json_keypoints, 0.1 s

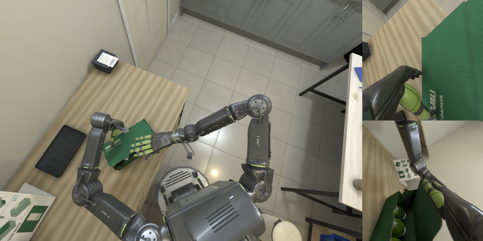R 386 117 1061, 34 54 -77, -12 84 53, 29, tips 55 104 74, 27 143 97, 4 154 102, -18 145 98, -39 120 88. L 516 258 971, -38 35 -85, -63 57 52, 96, tips 16 10 122, 21 -106 124, 4 -106 125, -12 -107 122, -27 -103 103. Base. Camera 220 95 1885, 26 -20 -94, -40 -91 9
{"right": {"points": [344.8, 52.2, 1152.8, 389.2, 96.4, 1047.5, 383.1, 137.8, 1074.0], "thumb": [55.2, 103.9, 74.5], "index": [26.7, 143.1, 96.7], "middle": [4.0, 153.6, 101.7], "ring": [-17.6, 144.9, 97.5], "little": [-39.3, 120.4, 88.5]}, "left": {"points": [561.7, 215.6, 1073.1, 478.9, 291.2, 1001.1, 552.3, 225.0, 940.5], "thumb": [16.2, 9.6, 122.1], "index": [21.1, -106.0, 124.1], "middle": [3.8, -106.0, 125.4], "ring": [-12.2, -107.3, 121.9], "little": [-27.4, -103.3, 102.8]}, "base": [0.0, 0.0, 0.000]}

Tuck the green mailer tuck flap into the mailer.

{"right": {"points": [339.9, 66.9, 1125.8, 399.4, 114.2, 1029.6, 389.7, 154.9, 1056.5], "thumb": [55.4, 103.8, 74.5], "index": [26.7, 143.3, 96.5], "middle": [4.0, 153.8, 101.5], "ring": [-18.1, 144.2, 97.9], "little": [-40.0, 123.3, 84.7]}, "left": {"points": [560.5, 216.4, 1072.4, 477.8, 291.7, 999.8, 551.8, 225.6, 939.7], "thumb": [18.6, 8.2, 122.3], "index": [21.1, -105.6, 124.3], "middle": [3.9, -106.2, 125.4], "ring": [-12.2, -107.2, 122.0], "little": [-27.4, -104.1, 102.2]}, "base": [-0.1, 0.1, 0.000]}
